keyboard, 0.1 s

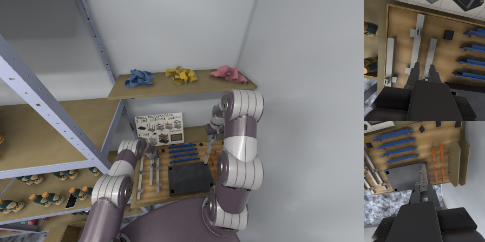R 189 608 469, 0 100 0, 99 0 14, 19. L -219 888 493, -4 97 24, 99 0 14, 26. Base. Camera 976, 0 69 72, 100 0 0

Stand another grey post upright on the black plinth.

R> x19
